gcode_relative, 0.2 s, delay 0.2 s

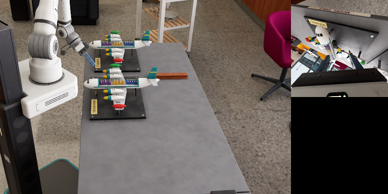R 363 30 150, 23 -70 -68, 56 66 -50, 62. Base. Camera -707 -1300 1073, 63 55 -55, 68 -73 5

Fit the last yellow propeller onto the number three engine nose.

G91 G1 X-1.1 Y0.3 Z1.5 A0.0 B0.0 C0.0 S70.3
